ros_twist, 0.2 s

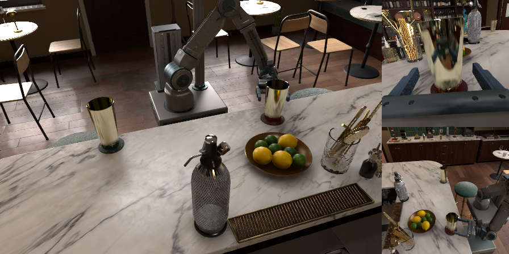R 410 310 71, 92 -39 2, -39 -92 -3, 100. Camera 1311 -279 706, -77 21 -60, 28 96 -4

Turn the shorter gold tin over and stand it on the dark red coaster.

twist: {linear: {x: -0.188, y: 0.077, z: 0.055}, angular: {x: 0.16, y: 0.39, z: 0.01}}
gripper: {position: 0.100}
